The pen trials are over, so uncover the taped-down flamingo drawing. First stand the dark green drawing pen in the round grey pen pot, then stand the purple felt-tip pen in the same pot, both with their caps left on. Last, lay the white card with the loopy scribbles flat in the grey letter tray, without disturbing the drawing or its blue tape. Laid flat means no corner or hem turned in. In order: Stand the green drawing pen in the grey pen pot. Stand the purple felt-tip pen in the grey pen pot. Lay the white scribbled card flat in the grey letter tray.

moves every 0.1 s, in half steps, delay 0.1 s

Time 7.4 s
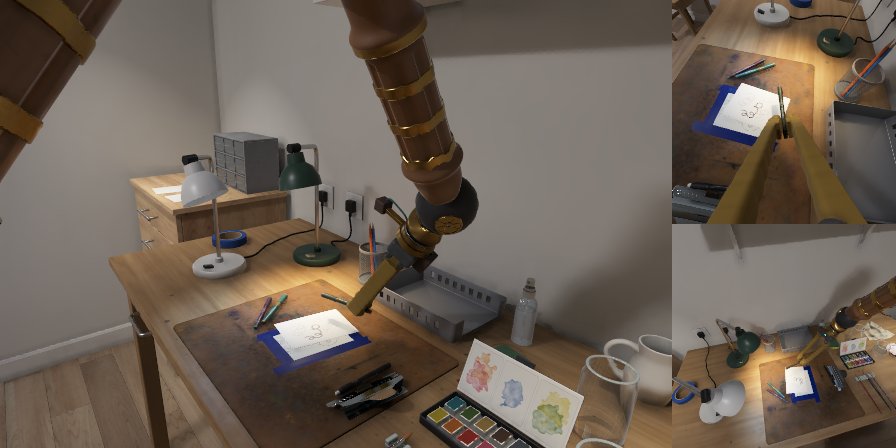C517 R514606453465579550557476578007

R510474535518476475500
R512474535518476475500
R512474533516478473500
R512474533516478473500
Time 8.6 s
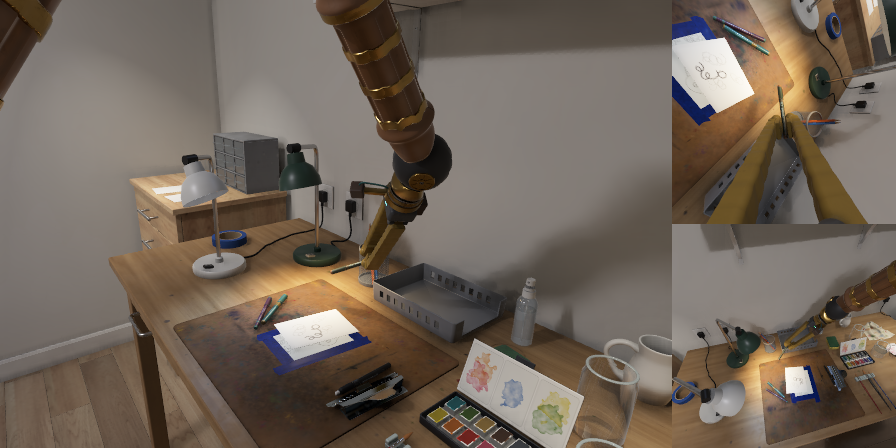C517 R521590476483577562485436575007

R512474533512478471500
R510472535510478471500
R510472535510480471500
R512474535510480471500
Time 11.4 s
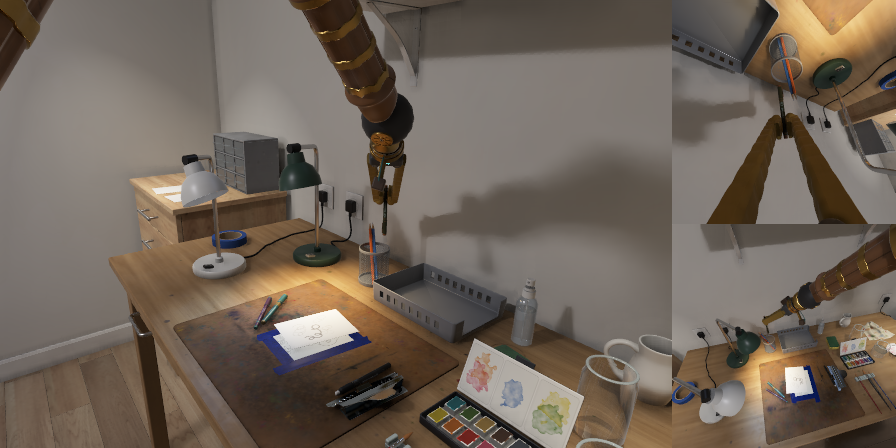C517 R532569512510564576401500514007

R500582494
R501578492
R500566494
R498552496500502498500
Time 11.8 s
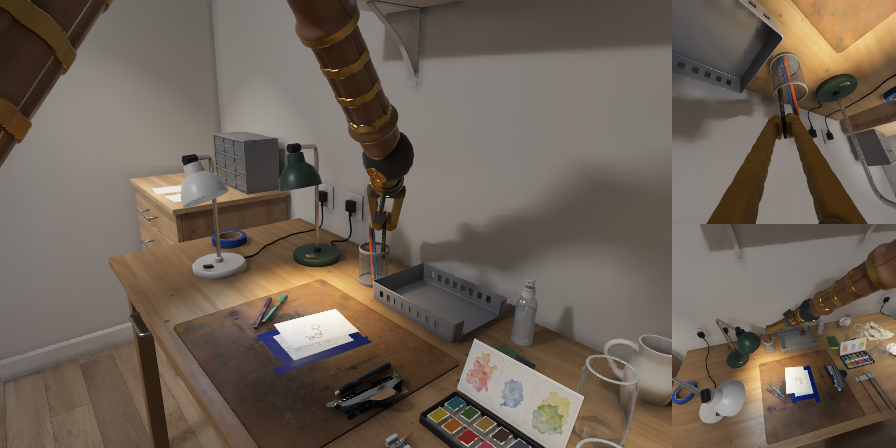C517 R532586511509564576401499513007

R498536496498502498500
R500524498498502500511
R500510498500500500500
R500504500
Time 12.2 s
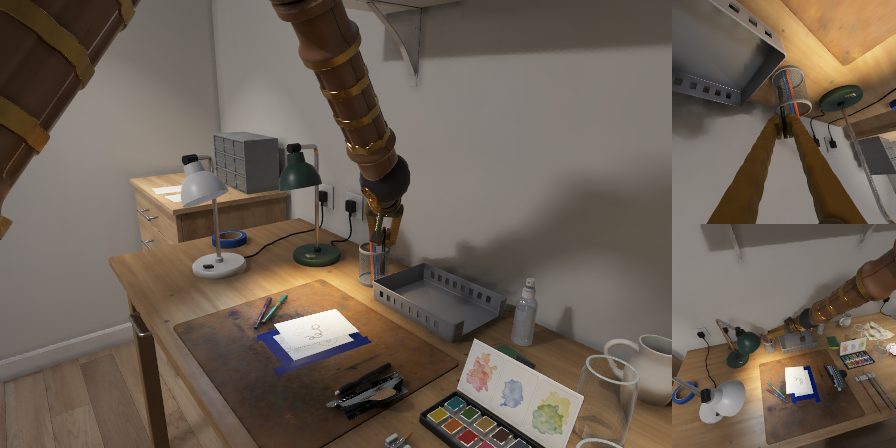C517 R532594510511564576401500514007

R500500500
hold
hold
hold
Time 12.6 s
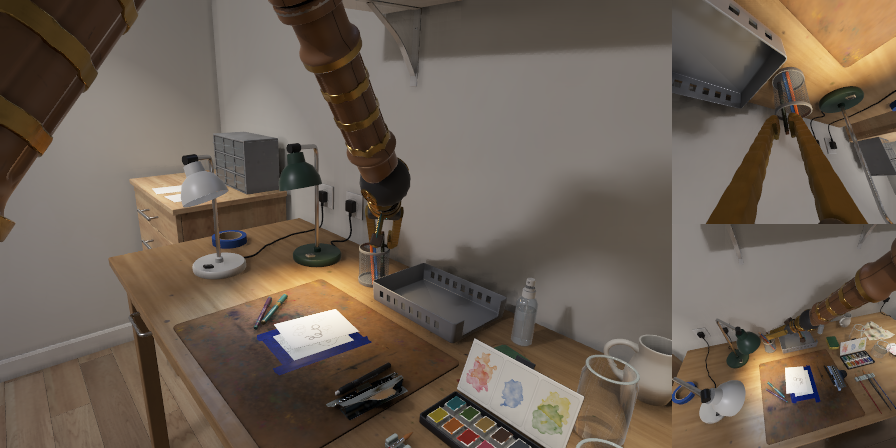C517 R532594510511564576401500514018

hold
hold
R499476492
R497452482
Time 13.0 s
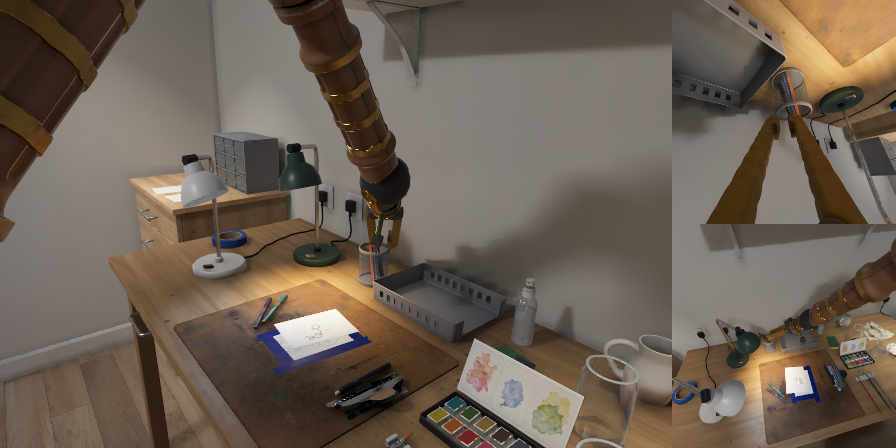C517 R532594510510564576401500514018

R490434467498500500500
R479434457496500502500
R455464449492500503500
R431506444486500505500
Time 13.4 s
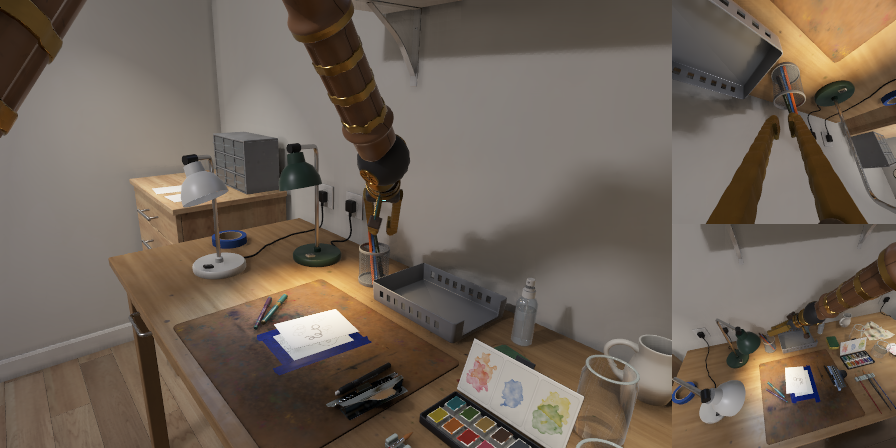C517 R529580502510565575401500514018

R420530441484500505500
R417538443484500505500
R417542443484498505500
R415544443484498505500
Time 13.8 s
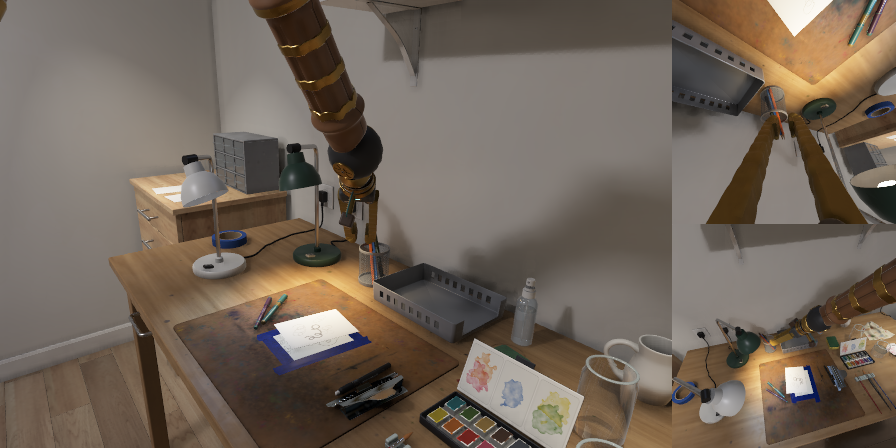C517 R512586490509573568401498515018

R415542443484498505500
R417542443484498505500
R417544443484498503500
R417544443484496503500
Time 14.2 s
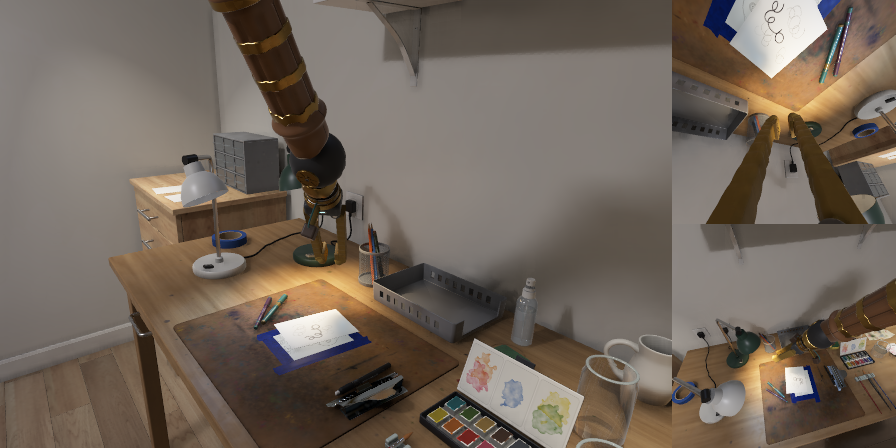C517 R494595477506580559401497514018

R417542443484496503500
R418542441486496501500
R419542443486496501500
R421542445486496501500
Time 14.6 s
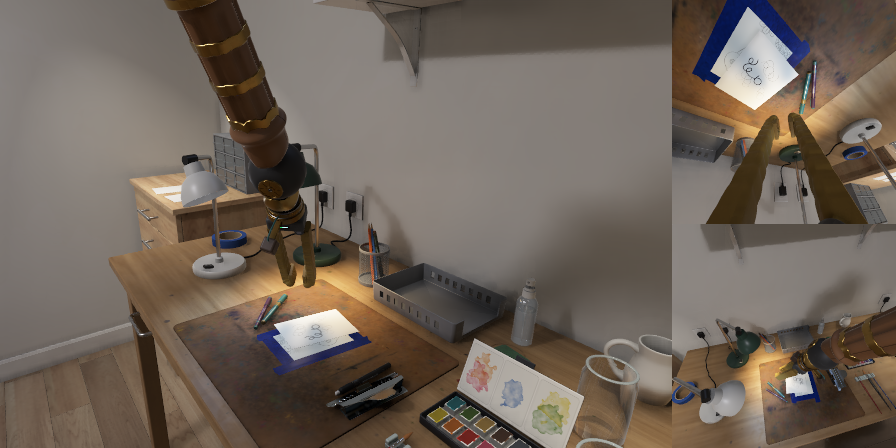C517 R476604465505586551401499512018

R431538452488494501500
R443532458490494501500
R454524467492496501500
R466520474494498502500
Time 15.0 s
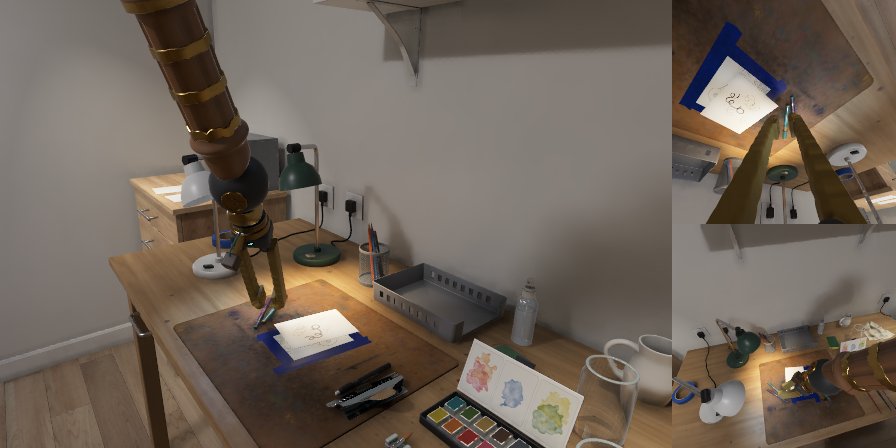C517 R462611455504589545400500509018

R477514483496498502500
R487510489
hold
hold
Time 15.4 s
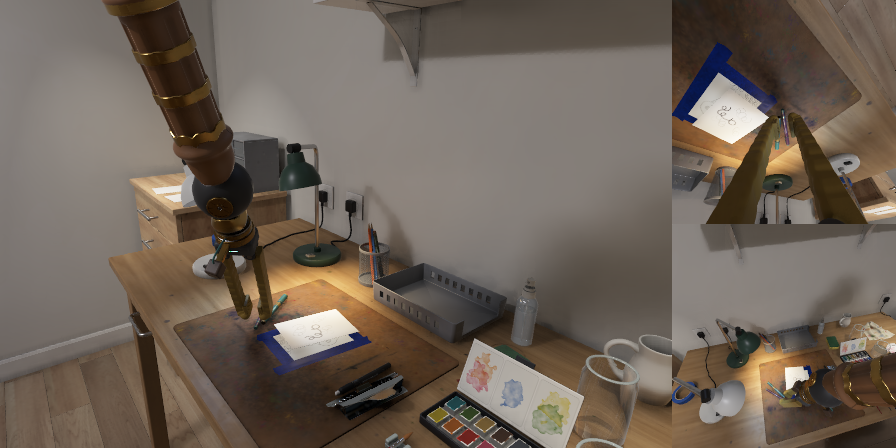C517 R458613452503590543400500508018

hold
R500502498
R498506498
R496510498500502500500
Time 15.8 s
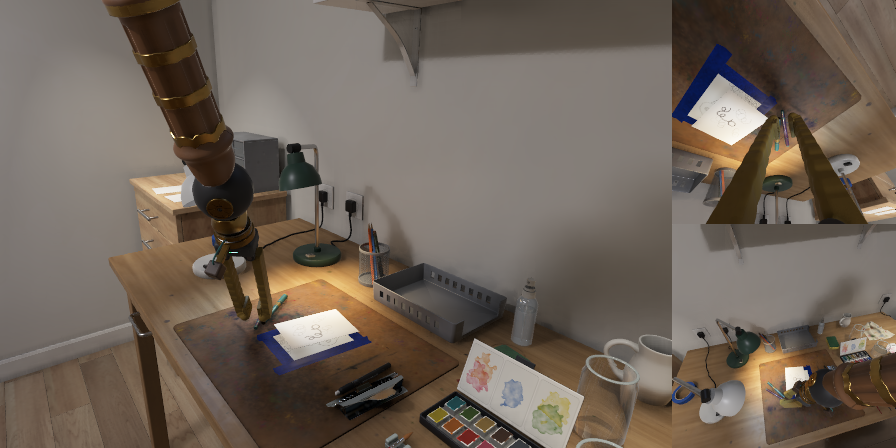C517 R458614452503590542400500508018

R496512498
R498512498
R498512498500502500500
R498510498
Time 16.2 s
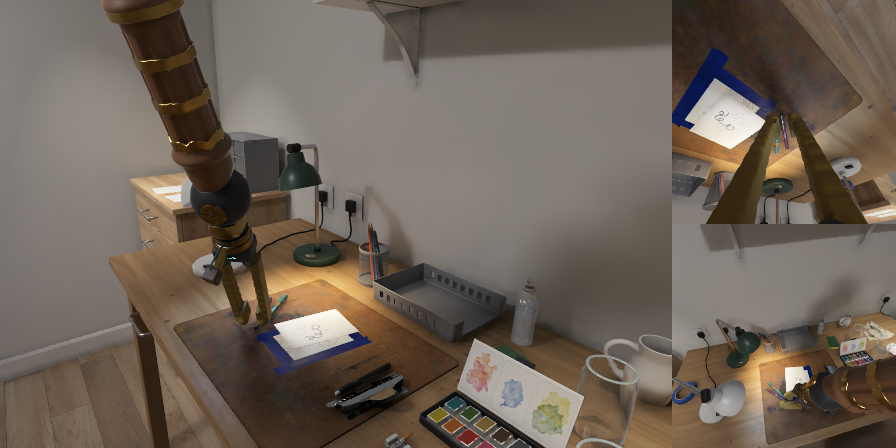C517 R457616451503591542400500509018

R498508500
R500510502
R502510504
R501508510
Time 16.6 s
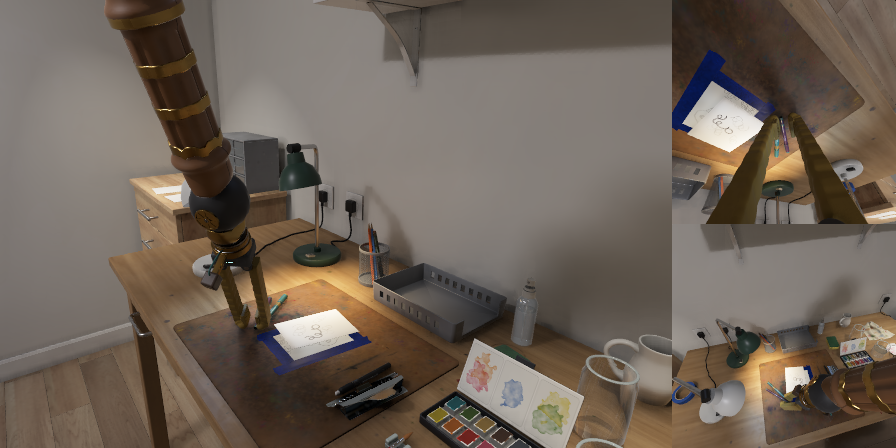C517 R457619451504591542400500510018

R501502518
R503500522
R502500524
R502500524
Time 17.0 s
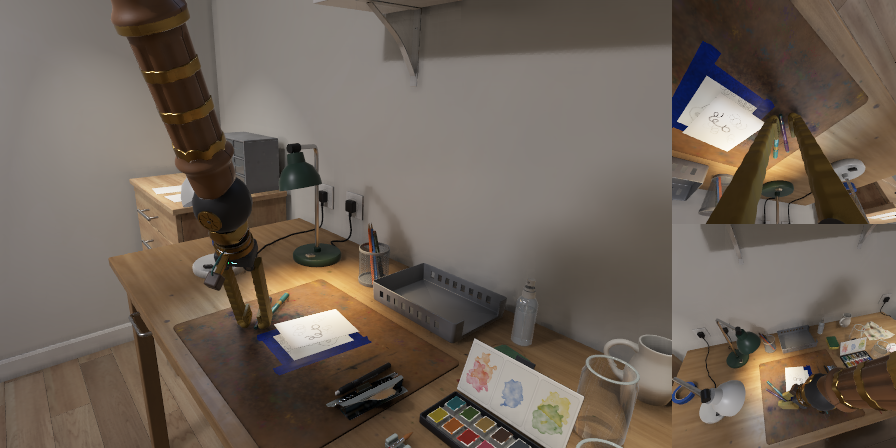C517 R458619455504591542400500510018

R503500522
R501500510
R500500496
R500500494
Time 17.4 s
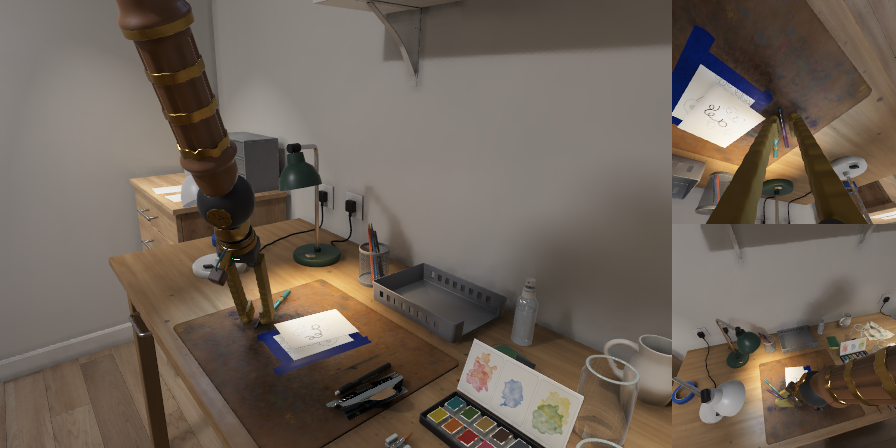C517 R458619458504591542400500510018

hold
hold
R502502496
R505502492
